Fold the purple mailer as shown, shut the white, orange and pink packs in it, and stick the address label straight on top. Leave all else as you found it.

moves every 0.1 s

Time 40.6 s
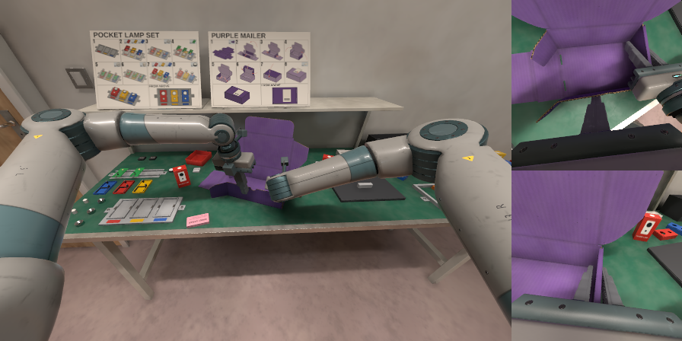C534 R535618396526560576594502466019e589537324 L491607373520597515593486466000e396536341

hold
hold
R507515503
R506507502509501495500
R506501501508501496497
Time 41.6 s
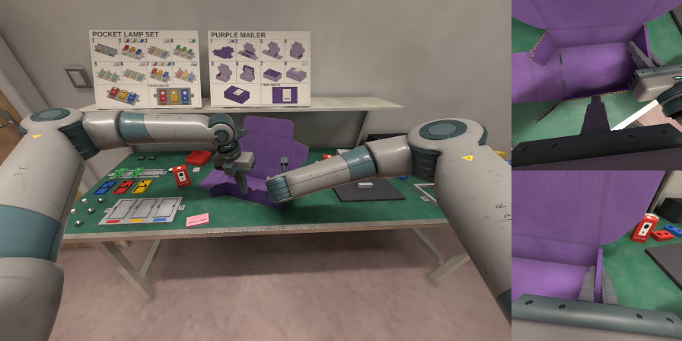C534 R536617395528558576594501465009e589537323 L490606373520597515593486466000e395536340

hold
hold
hold
L502501500
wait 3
L479491494500500500510
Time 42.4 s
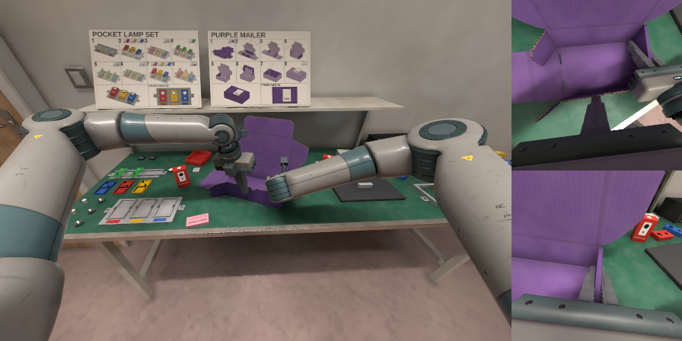C534 R536617395528559576594501465009e589537323 L491607373520597515593486466000e396536340

L457481490500499500507e462493477
L439474492500499498500e445494465
L435475499500500496500
L437488508499500490500
L443505514498499486500
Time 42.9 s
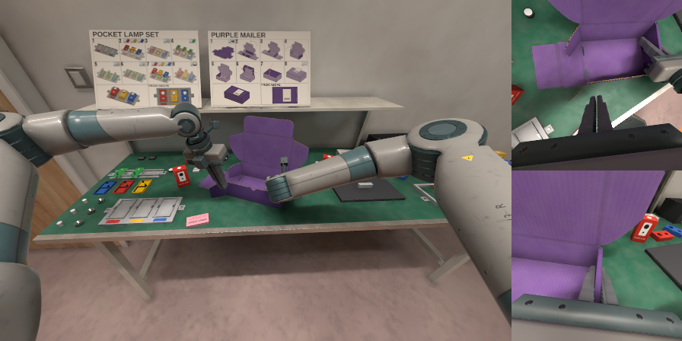C534 R536617395528558576594501465009e589537323 L469598372525596515592481466004e375536327

L464531511
L488549507500500496500e490524494
R505506503 L503549512500500501500
L504535524
L500518540499500502500
